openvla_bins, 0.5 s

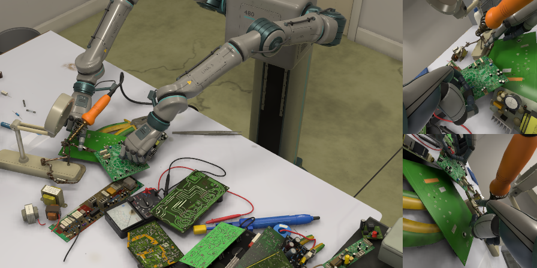R -372 13 1955, -30 85 43, 6 47 -88, 0, tips 20 74 97, 30 132 101, 5 29 74, -8 26 69, -18 29 64. L -183 74 1860, -5 70 71, 82 -38 43, 0, tips 17 -33 104, 19 -61 105, 7 -33 70, -8 -28 64, -17 -31 57. Camera 2033, 1 -76 -65

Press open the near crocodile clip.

127 139 139 128 128 128 0 128 128 128 128 128 128 128 128 128 128 128 128 128 128 128 128 128 128 128 128 128 0 128 128 128 128 128 128 128 128 128 128 128 128 128 128 128
